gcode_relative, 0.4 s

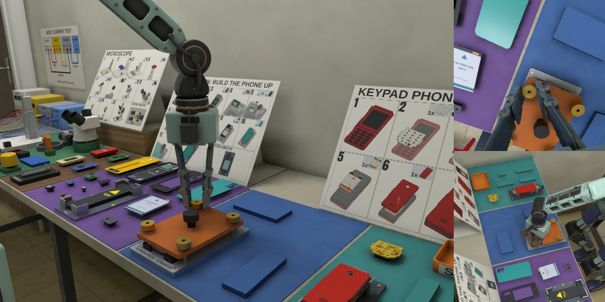R 501 77 61, 0 0 -100, 61 -79 0, 25. Base. Camera 11 -464 366, 71 65 -27, 67 -74 -3

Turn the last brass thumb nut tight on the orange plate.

G91 G1 X0.0 Y-0.3 Z-0.1 A0.0 B0.0 C-11.9 S0.0
